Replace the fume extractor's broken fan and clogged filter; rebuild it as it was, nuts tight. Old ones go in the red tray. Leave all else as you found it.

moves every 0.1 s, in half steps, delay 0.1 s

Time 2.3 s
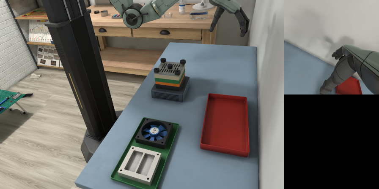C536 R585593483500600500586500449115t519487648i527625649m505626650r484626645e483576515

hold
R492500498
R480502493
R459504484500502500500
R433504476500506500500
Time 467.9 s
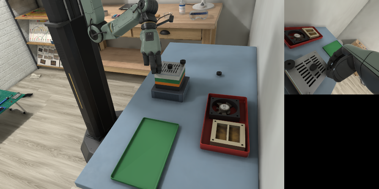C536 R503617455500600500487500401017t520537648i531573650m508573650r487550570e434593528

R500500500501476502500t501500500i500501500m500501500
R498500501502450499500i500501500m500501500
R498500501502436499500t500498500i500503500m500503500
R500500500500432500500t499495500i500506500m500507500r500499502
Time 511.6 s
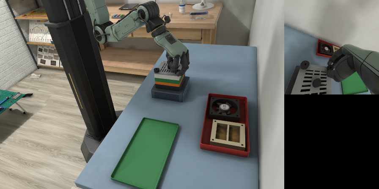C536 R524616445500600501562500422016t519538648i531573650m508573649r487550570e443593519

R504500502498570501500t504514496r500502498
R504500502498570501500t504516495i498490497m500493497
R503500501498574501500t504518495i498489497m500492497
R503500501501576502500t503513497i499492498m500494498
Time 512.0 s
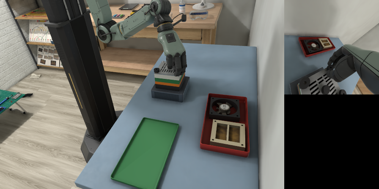C536 R524616445501600500514500401016t519538648i531574650m508573649r487552567e447592519

R503500501501568502500t501504499i500498499m500499499
R503500501499548503500t500499500i500501500m500501500
R503500501499504503500
R503500501501464502500t501500500i500501500m500501500
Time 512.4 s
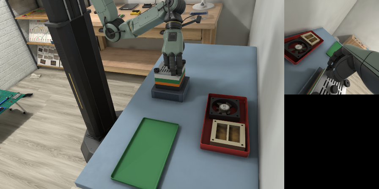C536 R525616445501600499474499404019t519536648i531574650m508575649r487552567e457590515

R498500501500440500500t500499500i500501500m500501500
R498500501500426500500t500497500i500504500m500503500
R498500501500424500500t500496500m500503500
R499500498499428498500t500498500
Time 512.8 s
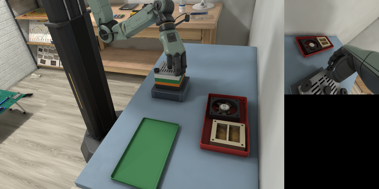C536 R524616446500600500521500402024t519534648i531578650m508577649r487552567e449592518

R499500498501432497500i500502500m500502500r500498505
R498500501502434499500r500499506
R500498500500432500500r500499506
R499500498499432498500r500499506
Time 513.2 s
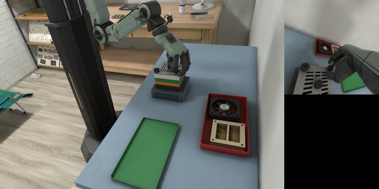C536 R524616446500600500567500426028t519533648i531580650m508579649r487550572e443593519

R499500498501434497500r500499506
R499500498502432499500m500501501r500499505
R499500498503430501500t500499501
R501500497503426501500t500502500i500497500m500498500
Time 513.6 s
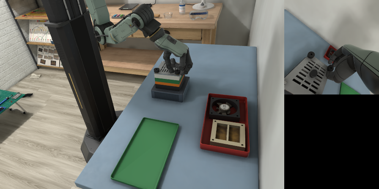C536 R524616445500600500595500469028t519533648i531580650m508580650r487549579e444592514

R499500498500422500500t500505500i500494500m500494500
R499500498500420500500t500506500i500494500
R500500500503426501500i500496500m500495500
R502500499503440501500t501503499i499497499m500498499
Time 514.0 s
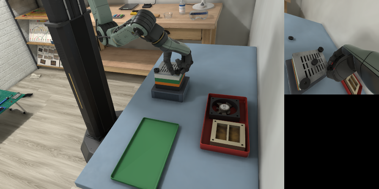C536 R524616445501600499596500527019t519537649i531575650m508575650r487549580e450588502

R500500500503484501500t501513496i499493498m500494497r500500497
R498500501501534502500t501521493i498490497m500491496r500500496
R499500503501566502500t500517494i499492497m500493497
R499500503500578500500t501512496i499494498m500496498r500500497
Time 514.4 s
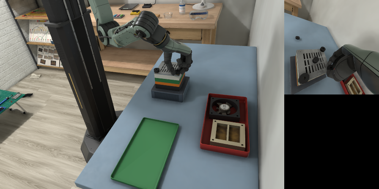C536 R524616445500600500596500527015t519539648i531573650m508573649r487549577e452587498

R501498502500580500500t502513496i499494498m500495498r500500497
R501498502500578500500t503515496i498493498m500493498r500500497
R501500502498574501500t504517495i498492497m499492497r500501497
R501498502498570501500t504518495i498491497m499491497r500501497
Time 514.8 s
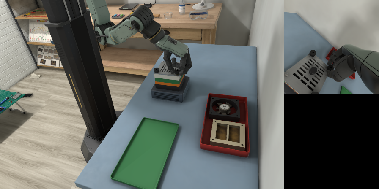C536 R524616445500600501595500468015t518539648i531573650m508573649r487549573e446591511

R501498502498568501500t503517495m500492497r500501497
R501500502498568501500t503516495m500493497r500501497
R501500502500568500500t502514496i499492498m500494498
R501498502500568500500i499493498r500501498
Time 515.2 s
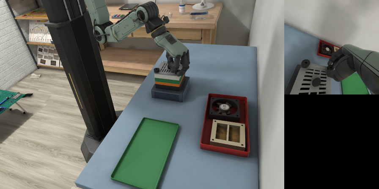C536 R524616445500600501566500425015t519539648i531573650m508573649r487550569e443593519

R501500502498568501500t502513496r500501499
R503500501498570501500t502512497m500495498
R503500501498574501500t502511497i498494498
R503500501501576502500t503510497
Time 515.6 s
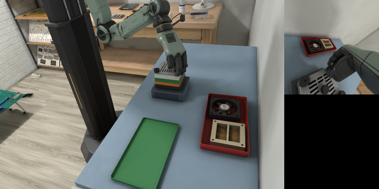C536 R524616446501600500519500402015t518539648i531573650m508573650r487551568e446592519

R503500501501570502500m500496498
R502498499501560502500
R501498502501538502500t503511497
Rt503514496i499493498m500494498
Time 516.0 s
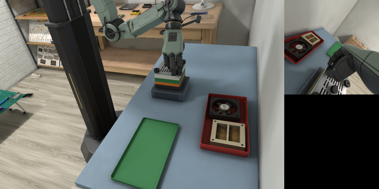C536 R525616445501600500471500404016t519538648i530573650m508573649r487551568e457590515

Rt503515496i499492498
Rt502512497i499494498m500495498
Rt502508498i499495499m500496499
R500500500500486500500t501504499i499498499m500498499
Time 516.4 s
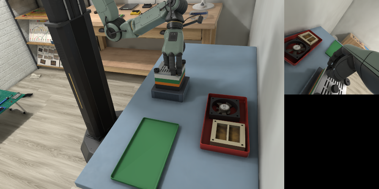C536 R525616446501600500469500405015t519539648i531573650m508573649r487551568e459589514

R500500500500464500500t500499500i500499500m500499500
R500500500500444500500i500501500m500501500
R500500500500430500500
R500500500500424500500t500499500i500501500m500501500
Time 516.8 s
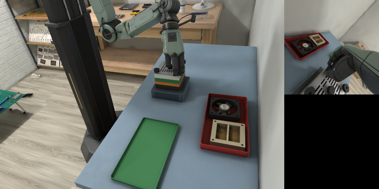C536 R524616446500600500500500400018t519537648i531574650m508574650r487551568e453591517

R500500500499426498500t500498500i500502500m500502500
R500500500501430497500t500496500i500505500m500505500
R498500501502432499500i500504500m500505500
R497500499500434500500i500503500r500499502
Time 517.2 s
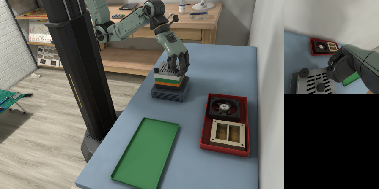C536 R524616446500600500553500415025t519534648i531578650m508578650r487551568e444592519

R499500498499434498500r500498506
R499500498501434497500r500499506
R499500498502434499500r500499507
R499502498500430500500r500499506
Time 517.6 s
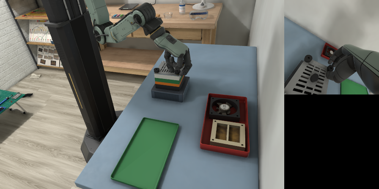C536 R524616445501600500588499452028t519533648i531580650m508580650r487550574e443592517

R499502498500426500500t501501500i500498500m500499500r500499505
R499500498501424502500t501504500i500494500m500495500
R499500498501420502500
R499500498503422501500t500504501i500495500m500495500
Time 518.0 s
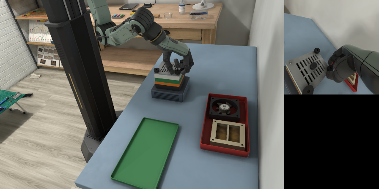C536 R524616445501600499600500507022t520535648i531576650m508577650r487549579e448590507

R499500498504432502500t500503500
R500500500t500504499i499496499m500498499
R499500503501516502500t501515495i498491497m500493497r500500497
R499500503501554502500t501522492i498488495m500490495r500500496
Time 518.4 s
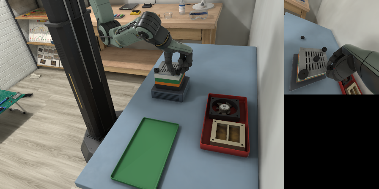C536 R524616445500600500591500542018t520537649i531573650m508574649r487549579e454586495

R499500503500574500500t501516495i498491497m500494498
R499500503500582500500t503517495i498490497m500492497r500500497
R501500502500580500500r500500497
R501500502500576500500t503516495m500493497r500500497
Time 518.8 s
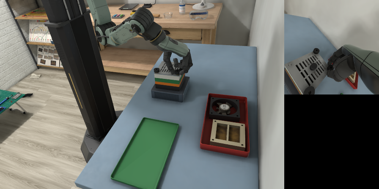C536 R524616445500600501599500487015t518538648i531572650m508573649r487549575e448590507

R499500503498572501500t503514496i499492498m500494498r500501497
R501500502498570501500t503513496i499493498m500495498r500501497
R501500502498568501500t503511497r500501497
R501500502498566501500t504510497i499494498m499496498r500501497
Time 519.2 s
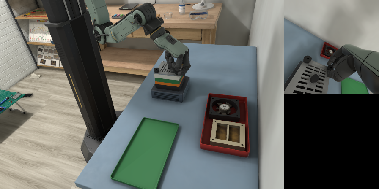C536 R524616445500600501578500438015t518538648i531572650m508573649r487550571e443592517

R501500502500568500500t504509498m499496499
R501500502500570500500i499495498r500501498
R501500502499570503500m500496499r500501499
R501500502499572503500
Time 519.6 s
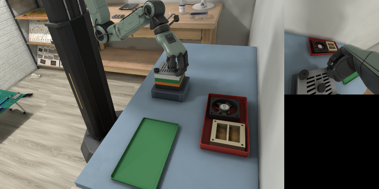C536 R524616445501600500537500407015t519538648i532572650m507573649r487551568e444592520

R503500501499576503500
R503500501501574502500t502505499i499496499m500498499
R503500501500564500500t500501500i500499500m500499500
R503500501499540503500t500499500i500501500m500501500
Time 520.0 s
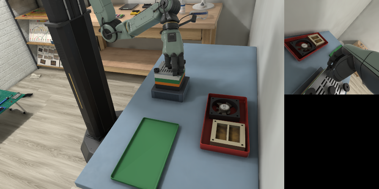C536 R524616445501600500484500401016t519537648i532573650m508573649r487551567e453591516

R501500502499496503500
R500500500501458502500t501499500i500501500m500501500
R498500501500436500500i500502500m500501500
R498500501500426500500t500496500i500504500m500505500
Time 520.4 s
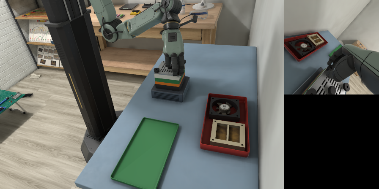C536 R525616445500600500494500400019t519536649i532574650m507575650r487551567e454590516

R500500500500426500500t500495500i500506500m500507500r500498505
R500500500500430500500t500497500i499505500r500497507
R498500501501432497500m501502500r500497508
R497500499501432497500m501499500r500499507
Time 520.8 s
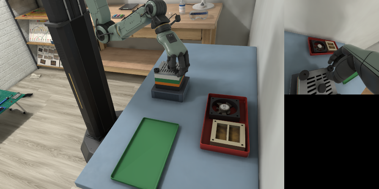C536 R525616446499600500548500412030t519532649i531580650m507581650r487549573e445592519

R499500498499432498500
R499500498500434500500
R499500498502434499500r500500501
R499500498502432499500
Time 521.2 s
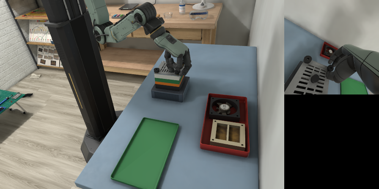C536 R524616445500600499585500447029t519532649i531581650m508580650r487548579e443592517

R499502498503428501500r500500501
R499502498503424501500t500503500i500496500m500497500
R499500498501420502500t500505500i500495500m500495500
R500500500501420502500i500494500m500495500
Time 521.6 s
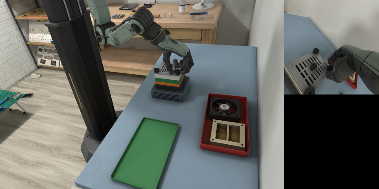C536 R524616445500600500600500501026t519533649i531579650m508578650r487548580e447590508

R502500499503428501500t500504500i500495500m500496500
R500500500503448501500t501506498i499497499m500497499r500500499
R500500500503496501500t502520493i498491496m499492496r500500497
R498500501501542502500t503530488i498485494m499487493r500500496
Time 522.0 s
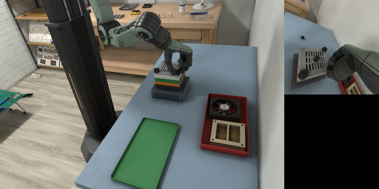C536 R524616445500600500590500544018t520537648i531575650m508573649r487548579e454586496

R499498503500568500500t503527490i498487495m499490495r500500496
R499498503500580500500t503528490i498485495m499489496r500500496
R499498503500580500500r500500497
R501498502500578500500t504526491r500501497
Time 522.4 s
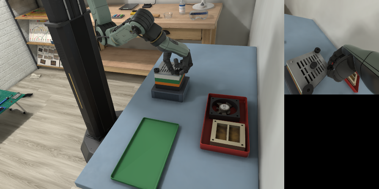C536 R524616445500600501600500493015t519539648i531574649m507572649r487548574e448590506

R502498503498574501500t503522492i497487496m500491496r500501497
R502498503498570501500t503520494i498489497m500492497r500501497
R501498502498568501500t503517494i498490497m500493497r500501497
R501498502498568501500t503516495i498491497m500494498
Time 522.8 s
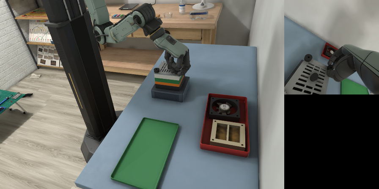C536 R524616445500600501582500442015t519539648i531574650m507572649r487549570e443592516

R501500502500568500500t502514496m500495498r500501498
R503500501500568500500t502513496i499492497r500502499
R503500501498568501500
R503498501498570501500t502515496
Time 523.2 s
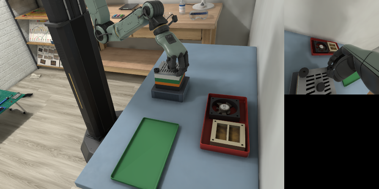C536 R524616445501600501543500410016t519538648i531574650m507573649r487551568e444592519

R503498501499576503500t503517495i498491497m500494497
R503498501501578502500t502515496i498492498m500495498
R503498501500568500500t501505498i500497499m500498499
R503498501498554501500t500499500i501500500m500500501
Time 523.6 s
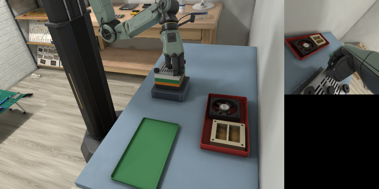C536 R524616446501600500488500401016t519538648i530574650m508573649r487552568e452591517

R503498501499514503500i500501500m500501500
R500498500501472502500t501500500
R498500501501442502500t501500500i500501500m500501500
R498500501500428500500t500498500i500503500m500503500
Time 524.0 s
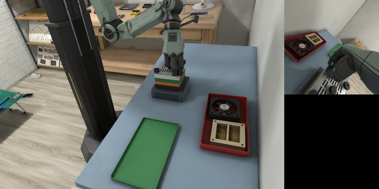C536 R525616445500600500489500401020t519536648i531576650m508574649r487552568e455590516

R498500501500424500500t500496500i500503500m500504500
R500500500499428498500t500497500
R500500500501432497500t500499500r500500501
R499500498502432499500i500501500m500502500r500498505
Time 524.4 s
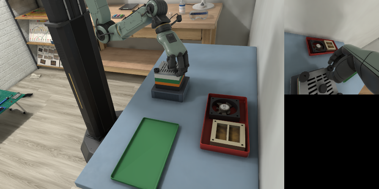C536 R524616446500600500543500410026t519533648i531579650m508578649r487552568e445592519

R499500498500432500500t500499500r500497508
R499500498499434498500i500501500r500497508
R499500498501434497500t501499500r500499506
R499500498502432499500
